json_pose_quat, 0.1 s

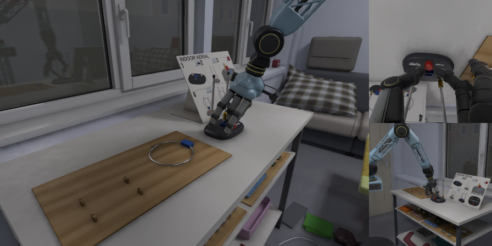R 676 -94 68, 28 9 -95, -29 96 0, 23, tips 0 -25 174, 30 98 175, 0 22 178, -30 97 174. Camera 152 457 352, 78 -50 -38, -54 -84 0
{"arm": {"position": [0.676, -0.094, 0.068], "rotation": [0.149, -0.142, 0.978, 0.024], "gripper": 0.023, "thumb": [0.000, -0.025, 0.174], "index": [0.030, 0.098, 0.175], "middle": [0.000, 0.022, 0.178], "ring": [-0.030, 0.097, 0.174]}}

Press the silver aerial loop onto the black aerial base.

{"arm": {"position": [0.664, -0.074, 0.081], "rotation": [0.137, -0.212, 0.967, -0.015], "gripper": 0.048, "thumb": [0.000, -0.039, 0.175], "index": [0.030, 0.115, 0.165], "middle": [0.000, 0.035, 0.178], "ring": [-0.030, 0.116, 0.164]}}
